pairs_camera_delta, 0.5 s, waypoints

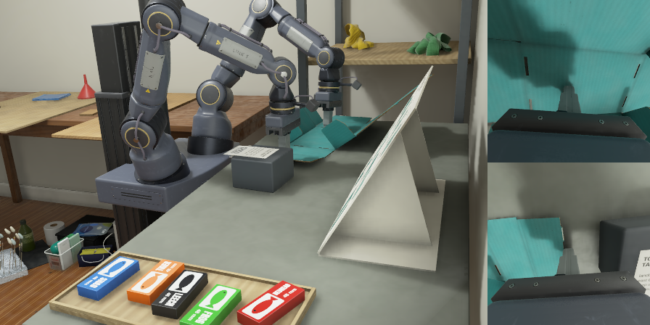R 108 -16 1326, 7 94 32, -50 31 -81, 0. L 264 -102 1594, -2 99 17, -50 14 -85, 0. Base. Camera 1237, -6 -95 -31

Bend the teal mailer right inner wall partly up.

R: position x=+18 y=-60 z=+17 rotation rx=+0.5 ry=+0.0 rz=-0.4 | L: position x=-1 y=+12 z=+4 rotation rx=+0.0 ry=+0.0 rz=+0.5 grip=+1 | base forward=+0 left=+0 turn_left=+0.0
